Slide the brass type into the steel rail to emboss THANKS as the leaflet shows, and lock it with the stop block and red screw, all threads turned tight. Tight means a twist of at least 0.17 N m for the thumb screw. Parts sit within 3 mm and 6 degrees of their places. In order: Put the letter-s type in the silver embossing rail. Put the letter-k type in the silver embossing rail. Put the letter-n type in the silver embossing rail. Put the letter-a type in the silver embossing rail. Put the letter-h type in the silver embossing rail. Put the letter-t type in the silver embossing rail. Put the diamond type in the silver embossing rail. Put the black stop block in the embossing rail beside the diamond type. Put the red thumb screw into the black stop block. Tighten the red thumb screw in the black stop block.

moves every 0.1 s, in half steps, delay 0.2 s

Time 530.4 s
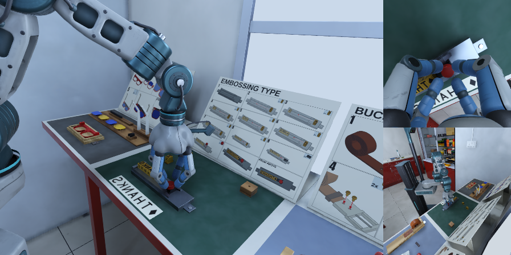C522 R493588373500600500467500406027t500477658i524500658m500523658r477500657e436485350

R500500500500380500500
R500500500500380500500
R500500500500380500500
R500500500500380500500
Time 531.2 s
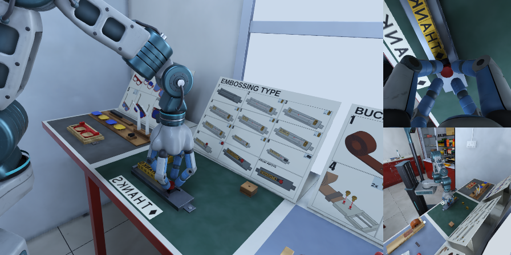C522 R493589373500600501597500476027t500477658i523500658m500523658r477500657e438484349

R500500500500380500500
R500500500500380500500
R500500500500380500500
R500500500500378500500e502502500
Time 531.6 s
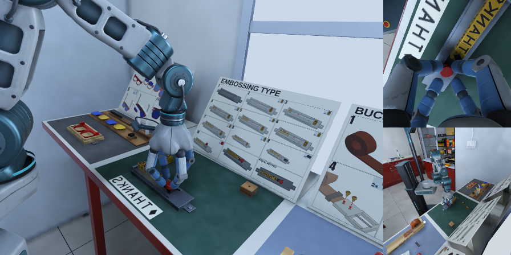C522 R493589373500600500572500570027t500477658i523500658m500523658r477500657e439483348

R500500500500378500500
R498498500498380500500
R500500500498380500500
R500500500500380500500
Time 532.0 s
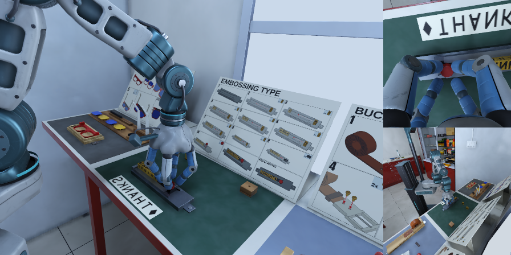C522 R493589373500600500491500600027t500477658i523500658m500523658r477500657e439482348

R500500500500380500500
R500500500500378500500
R502500500500378500500
R500500500500382500500
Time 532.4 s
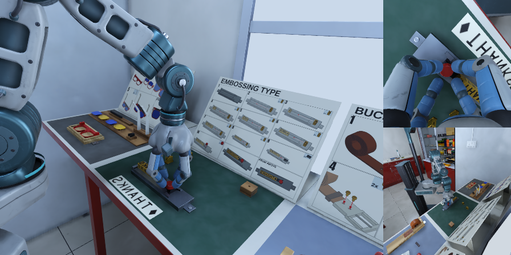C522 R493589373500600500424500565027t500477658i523500658m500523658r477500657e440482347

R500506500500416500500
R500516500500462500500t500503500i497500500m500497500r502500500
R500516500t500505500i494500500m500494500r504500500
R500508500t500505500r504500500
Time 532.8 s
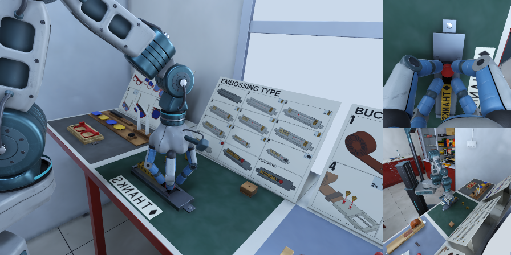C522 R493589373500600500400500491027t500477658i523500658m500523658r477500657e442481345

R500502500t500505500i499500500m500495500r505500501
R500502500502502500500t500502499i497500499m500497499r503500500
R500502500500536500500t500509495i485500493m500486493r512500494
R500502500500582500500t500516491i474500486m500475486r521500487
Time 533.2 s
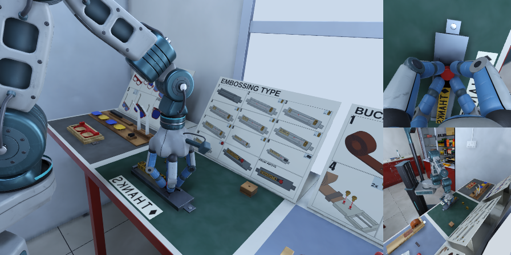C522 R493591373500600500401500487020t500481658i520500659m500520659r481500658e443481346

R500502500500610500500t500519489i470500482m500470482r526500483
R498502500500618500500t500519489i470500481m500470481r526500483
R498502500500618500500i470500481
R500502502500618500500
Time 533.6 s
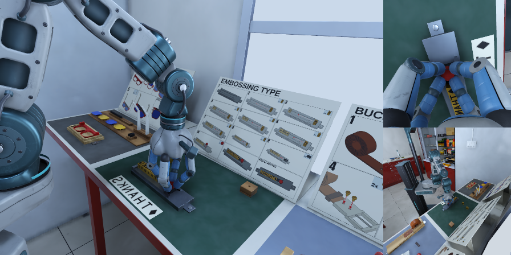C522 R493591372500600500411500545016t500483657i518500658m500518658r483500657e442482347

R498502502500618500500r527500483
R498500502498618500500
R498500502498618500500
R498500502500618500500
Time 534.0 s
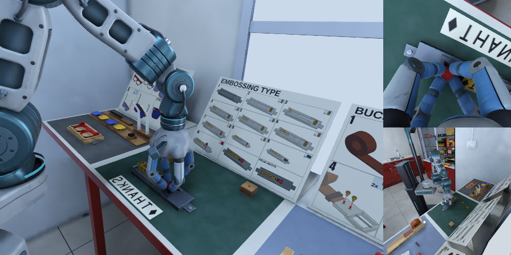C522 R493591372500600500467499594016t500482657i518500658m500518657r483500657e442482347

R498500502500618500500
R498500502500618500500
R500500502500618500500
R500502502500618500500
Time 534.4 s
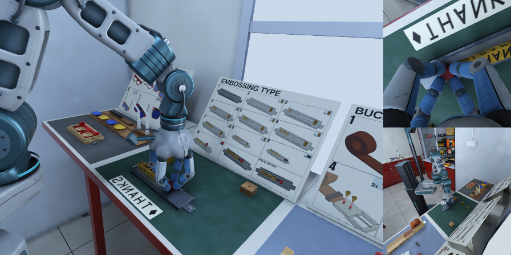C522 R493591372500600500551500586016t500483657i518500657m500518658r483500657e441483349

R500500502498618498500
R500500502498618498500
R500500502500618500500
R500500502502618500500
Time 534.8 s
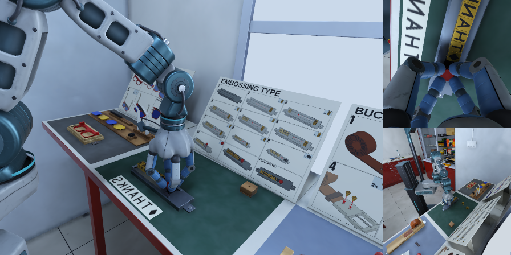C522 R493591372500600500600500506016t500482657i518500657m500518657r483500657e439484350

R500500502500618500500
R500500502500618500500
R500500502500618500500
R500500502500616498500
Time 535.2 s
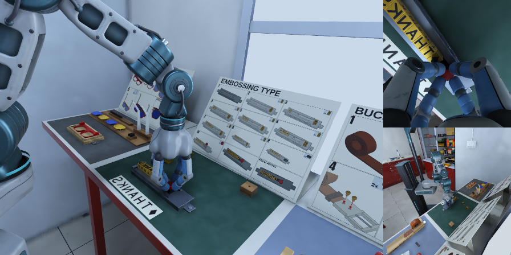C522 R493591372500600500569500428016t500483656i518500657m500518658r483500657e439485350

R500500502500610498500
R500500502500602500500
R500500502500592500500
R500500500500582500500
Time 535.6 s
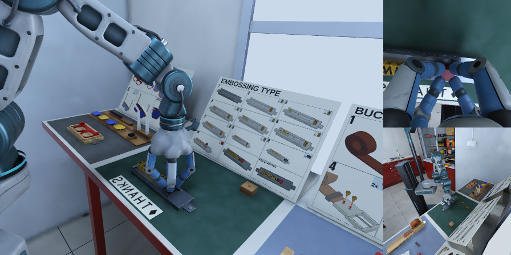C522 R493591372500600500493500400016t500483657i518500657m500518658r483500657e438485350

R500500500500556500500
R500500500500524500500t500518491i472500483m501471482
R500500502500506500500t500517491m501472482r525500484
Rt500518490i471500482m501470481r526500483
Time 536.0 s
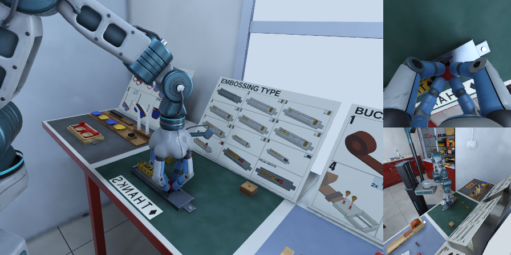C522 R493591372500600500446500416016t500483657i518500657m500518657r483500657e438486350

hold
hold
R500500500500518498500
R500500500500542498500
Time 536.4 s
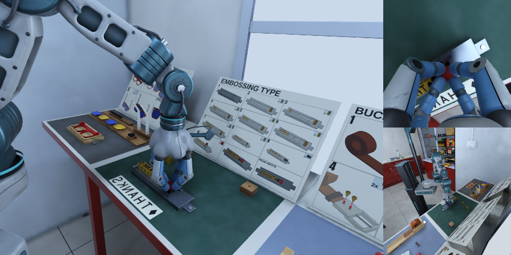C522 R493591372500600500445500416016t500482657i518500657m500518657r483500657e438486350

R500500502500550500500
R500500502498546500500
R500500500498530500500
R500500500500514500500
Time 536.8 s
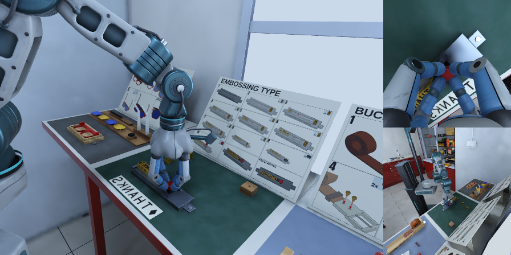C522 R493591372500600500425500434016t500482657i518500658m500518657r483500656e438486350

hold
hold
hold
Rt500512494i480500489m501480489r518500490
R500498500t500503499i495500498m500495498r504500498
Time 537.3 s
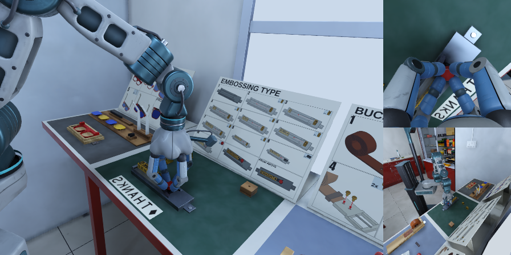C522 R493591372500600500419500442017t500482657i518500658m500518658r483500656e438486350

R500494500t500498500i502500500m500502500r498500500
R500490500t500496500i503500500m500503500r496500500
R500486500i503500499
R500486500500492498500m500503500r498500500
R500492500500456500500r498500501
R500498500500416500500t500499500i501500500
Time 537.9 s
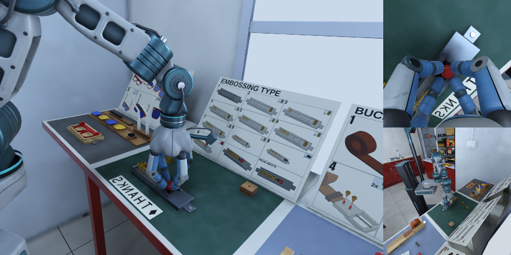C522 R493589373500600500419500441024t500478657i522500657m500521658r479500657e436485350

R500500500500398500500e498504502
R500500500500394500500r499500500
R498500500500394500500r499500500
R502502500500394500500
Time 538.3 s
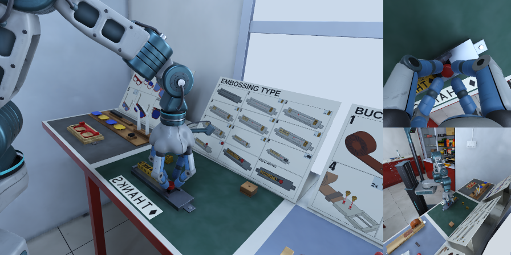C522 R493588373500600500457500410027t500477657i523500657m500523658r478500657e436485350

R500500500500392500500
R500500500500392500500
R500500500500394500500
R500500500500394500500
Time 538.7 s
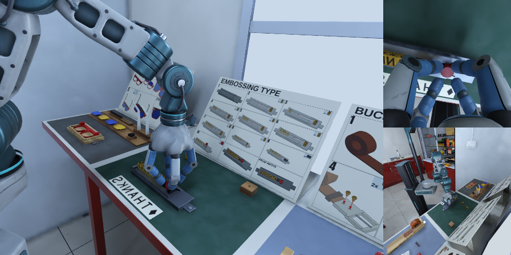C522 R493588373500600500543500410027t500477657i523500657m500523658r477500657e437485350

R500498500500394500500
R500500500500394500500
R500500500500394500500
R500502500500400500500
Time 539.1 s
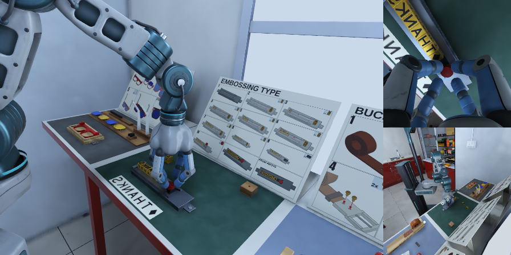C522 R493588373500600500594500467027t500477657i523500657m500523658r477500657e437484349

R500510500500436500500
R500518500t500504500i496500500m500494499r505500500
R500514500
R500506500t500504500i496500500m500494499r505500500
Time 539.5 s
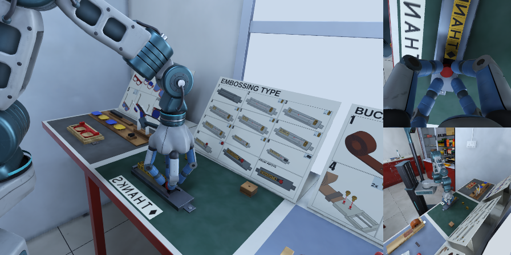C522 R493590373500600500597500524027t500477657i523500657m500523658r477500657e439484349

R500502500500500500500t500499500i496500500m500499500r499500500
R500502500500504500500t500503498i495500498m500494497r507500497
R500502500500530500500t500511495i484500492m500483491r518500491
R500502500500558500500t500518491i475500485m500473484r528500484
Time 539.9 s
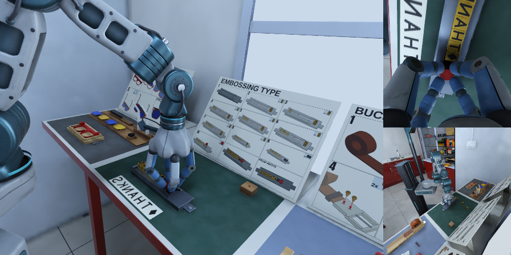C522 R493591373500600500597500524020t500480657i519500658m500519658r480500658e439484350

R500502500500568500500
R498502500500562500500t500517490i474500483m500472483r529500482
R498502500500554500500m500473483
R500500500500548500500
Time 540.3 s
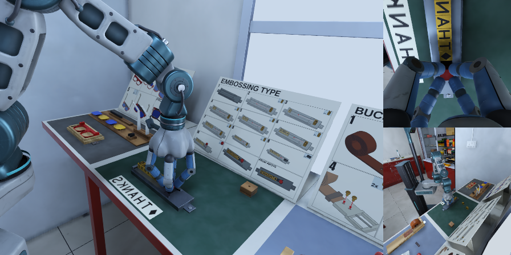C522 R493591372500600500600500490016t500482656i517500657m500517657r482500657e439484350

R500500500500542500500
R498500500500534500500t500514492i477500486m500476485r526500484
R498500500500518500500t500511495i482500490m500481489r521500488
R498502502500506500500t500512494i481500489m500479488r522500487
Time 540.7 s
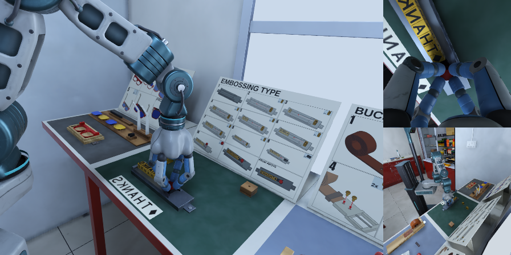C522 R493591372500600500588500452016t500482656i517500656m500517657r482500657e439485350

Rt500514493i478500487m500476486r525500485
Rt500516492i475500485m500474484r528500483
R498500500500504500500t500517491i474500483m500473483r529500482
R500500500500528500500
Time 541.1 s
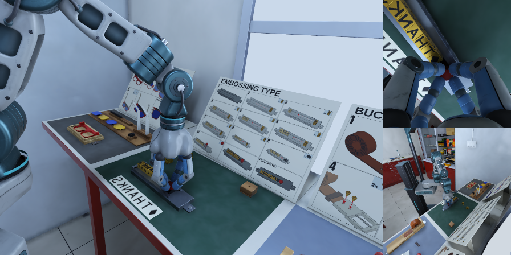C522 R493591372500600500585500447016t500482656i517500656m500517657r482500657e439485350

R500500502500556500500
R498500502500564500500
R498500502500562500500t500514493i477500486m499475485r526500484
R498500502500554500500t500516492i474500484m499473483r529500482
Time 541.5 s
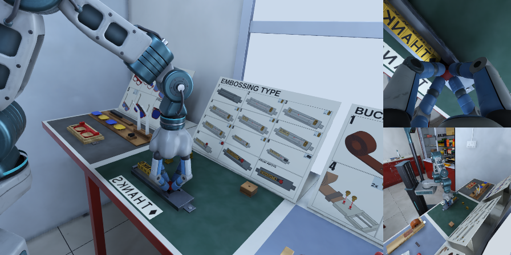C522 R493591372500600500568500427016t500482656i517500656m500517657r482500657e438485350

R498500502502548500500m499472483
R498500502502540500500m499473483
R498500502500532500500t500516491
R498500502500518500500
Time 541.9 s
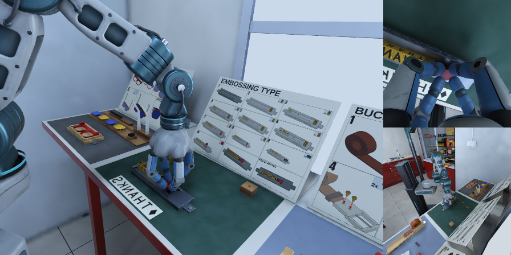C522 R493591372500600500535500406016t500482656i517500656m500517657r482500657e438485350

R498500502500506500500
hold
hold
R498500502500524500500
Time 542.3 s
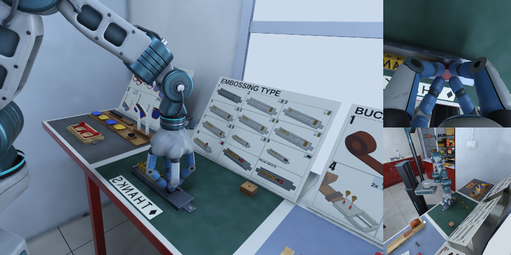C522 R493591372500600500524500403016t500482656i517500656m500517657r482500657e438485350

R498500502500550500500
R498500502500556500500
R498500502500550500500
R498500502500542500500
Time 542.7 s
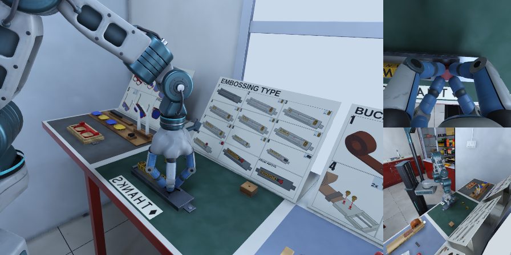C522 R493591372500600500497500400016t500482656i517500656m500517657r482500657e438485350

R498500502500534500500m499472482r529500481
R500500502500520500500m499472482
Rm499472482
Rt500516492m499472483
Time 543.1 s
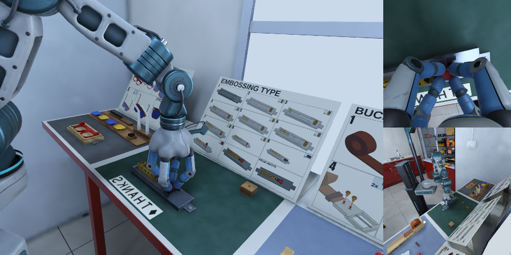C522 R493591372500600500474500403016t500482656i517500656m500517657r482500657e438486350

Rm499472483
Rt500512494i480500488m499479488r523500487
R498498502t500504498i493500496m500493496r508500496
R498494502t500499500i501500500m500501500r499500500
R500480502t500497500i503500500m500503500r497500500
R498460502502498498500t500495500i504500500m500505500r495500500
R494430501506490485500t500483500i517500500m500517500r482500500
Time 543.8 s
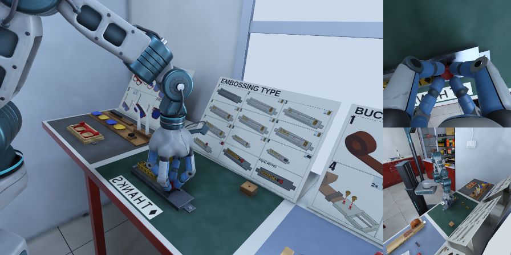C522 R493589373500600500473500404019t500481656i519500657m500519657r481500657e437485350

R488406500512480470500t500473501i528500500m500528500r472500500
R479398497515468451500t500465501i536500500m500536500r465500500
R477404497515462441500t500467501i536500500m500536500r465500500
R480428499511468450500t500478500i524500500m500524500
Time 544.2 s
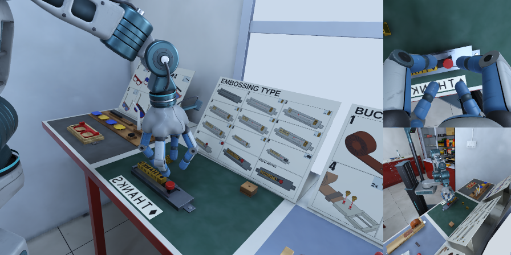C522 R492572373521597509489511401074t500452658i545500657m500545658r454500658e416479343

R488456500505480465500i513500500
R498480500
R500494500499498496500
hold
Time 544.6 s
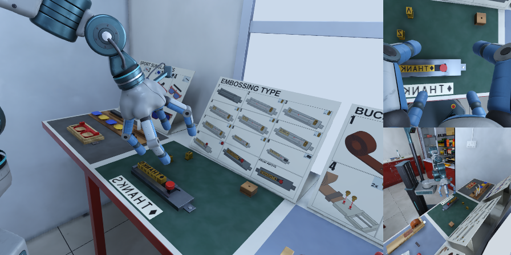C522 R489560373544588519509517402119t500431658i569500658m500568658r431500658e397478337

hold
hold
hold
hold
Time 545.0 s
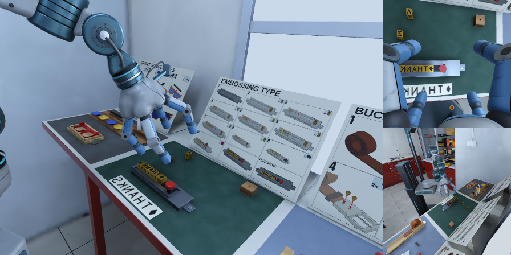C522 R489560373544588519509517402119t500431658i569500658m500569658r431500658e397478337

hold
hold
hold
hold
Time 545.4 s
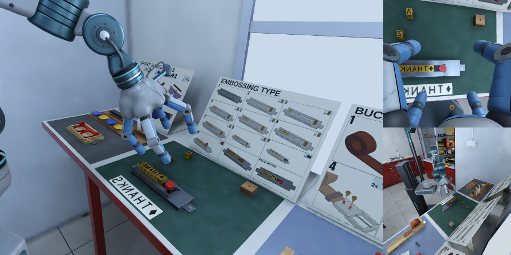C522 R489560373544588519509517402119t500431658i569500658m500569658r431500658e397478337

hold
hold
hold
hold
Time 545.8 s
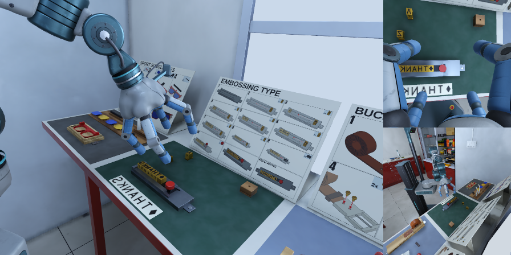C522 R489560373544588519509516402119t500431658i569500658m500569658r431500658e397478337

done
